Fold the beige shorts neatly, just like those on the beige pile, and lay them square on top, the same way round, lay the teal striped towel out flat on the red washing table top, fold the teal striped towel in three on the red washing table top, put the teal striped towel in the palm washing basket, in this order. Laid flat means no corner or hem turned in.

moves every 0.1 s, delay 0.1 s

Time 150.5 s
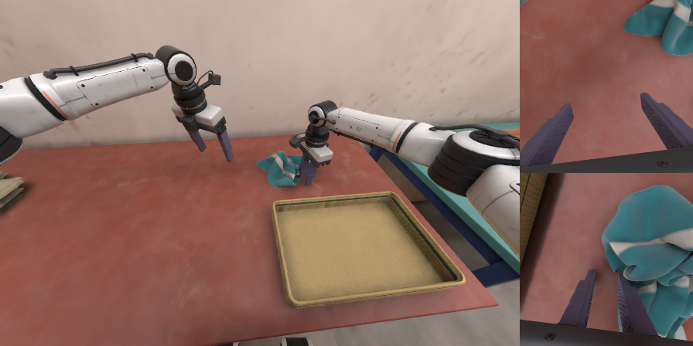C546 R544625360500600500466500594031e583546297 L466592360510598518588500453100e408530294 E500545

R496500499
hold
R500500500
hold
R500500500500500501506
R500500500499500503500
R500499500498501506500
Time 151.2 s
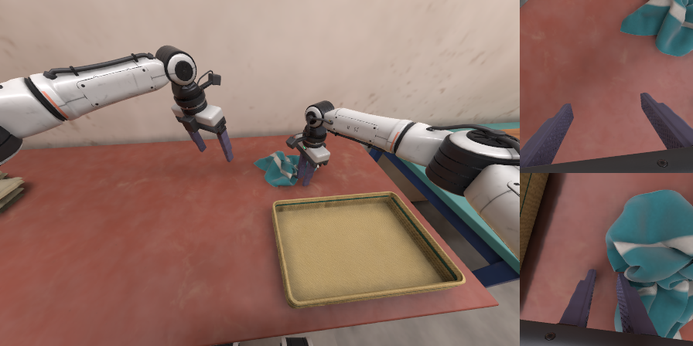C546 R543625360500600500466500594031e582546297 L466592360510598518588500453100e408530294 E500545

R500499500497502510500
R499498500496503513500
R499498500496503514500
R500498500496503515500
R499498500496503515500
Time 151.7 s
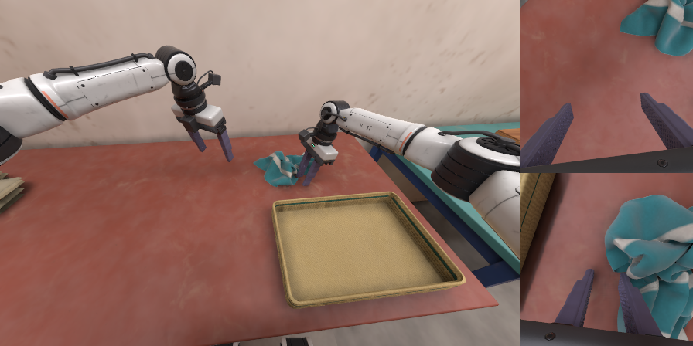C546 R542624360483598495469499595037e586549295 L466592360510598518588500453100e408530294 E500545

R500498500495503514500
R499497501495502514500
R499497501496502514500
R500497500496503514500
R499497500496503513500
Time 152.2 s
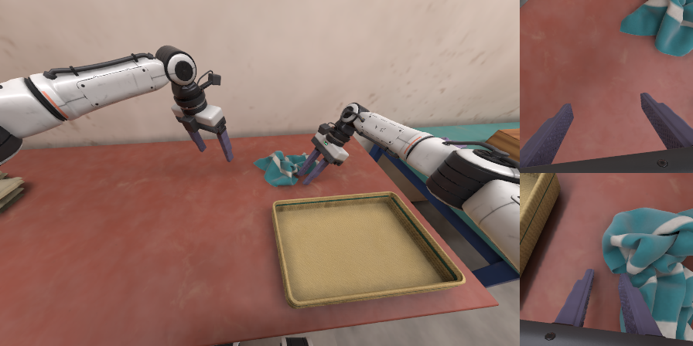C546 R542623360453588488475499597037e586554295 L466592360510598518588500453100e408530294 E500545

R494498499497502509500
R489499498499501504500
R487500497
R487501497500500500500
R489501498
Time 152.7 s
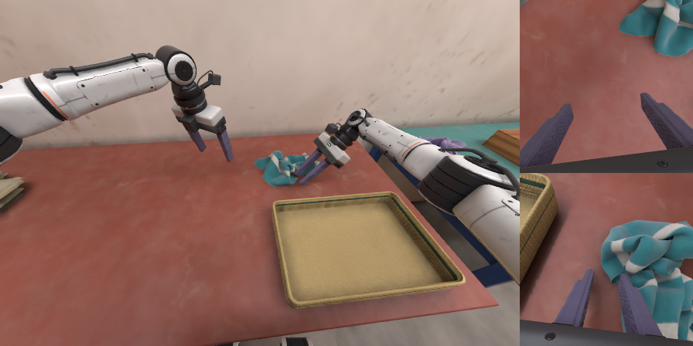C546 R538622360441580487478500597037e584556294 L466592360510598518588500453100e408530294 E500545

R492500499
R496500499
hold
hold
hold
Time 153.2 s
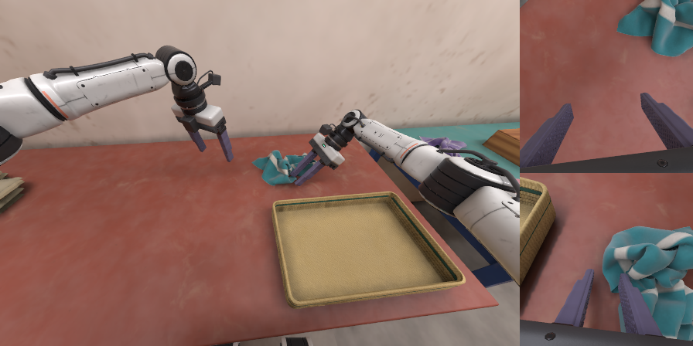C546 R534622359441580487478500597037e585557294 L466592360510598518588500453100e408530294 E500545

R500500500
R498503500
R497506500
R498506500
hold
R500502500
